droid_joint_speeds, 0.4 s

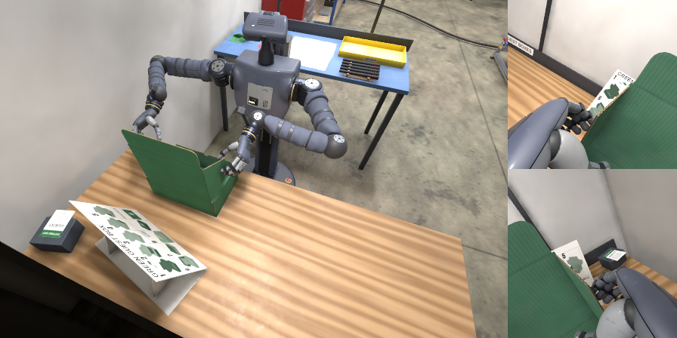R joints 63 86 -58 125 48 -41 119, 559 -309 254, 56 66 -50, 77 -64 1, 55, tips 15 12 124, 21 82 125, 4 82 126, -12 82 122, -27 84 109. L joints 85 33 -81 125 25 -86 151, 562 13 254, 56 -66 -50, -77 -64 0, 55, tips 15 -11 125, 21 -82 125, 4 -82 125, -12 -82 121, -27 -85 109. Torso joints 615. Base. Camera 1107 331 962, -61 -21 -76, -36 93 2

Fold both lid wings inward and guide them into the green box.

[0.00, -0.03, 0.01, 0.05, -0.03, -0.05, 0.04, 0.43, 0.000, 0.000, 0.000, 0.000, 0.000, 0.000, 0.000, 0.000, 0.000, 0.000, 0.000, 0.000, 0.000, 0.000, 0.000, 0.00, -0.07, 0.01, -0.01, 0.00, -0.04, 0.00, 0.43, 0.000, 0.000, 0.000, 0.000, 0.000, 0.000, 0.000, 0.000, 0.000, 0.000, 0.000, 0.000, 0.000, 0.000, 0.000, 0.000, 0.000, 0.000, 0.000]
